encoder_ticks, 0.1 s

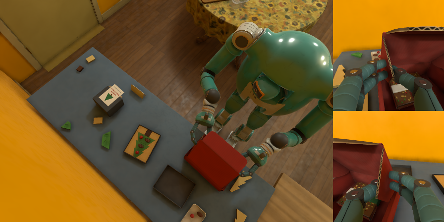R joints 20 18 -15 128 7 -55 105, 528 -114 136, 91 33 -23, 34 -94 -2, 0, tips 0 -8 145, 12 8 146, -12 8 146. L joints 20 10 -17 129 -2 -59 103, 520 95 140, 93 -28 -23, -29 -96 0, 0, tips 0 8 145, 12 -11 147, -12 -7 145. Torso joints 474. Base. Camera 832 -87 1093, -32 -23 -92, -64 77 3
2280,2250,1882,3504,2130,1424,3246,0,0,-8,145,12,8,146,-12,8,146,2275,2157,1859,3516,2028,1382,3220,0,0,8,145,12,-11,147,-12,-7,145,474,0,0,2048

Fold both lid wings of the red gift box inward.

2246,2269,1878,3497,2152,1464,3232,0,0,3,139,12,-3,141,-12,1,143,2246,2176,1853,3511,2053,1412,3208,1,0,-1,140,12,5,140,-12,-3,144,474,0,0,2048
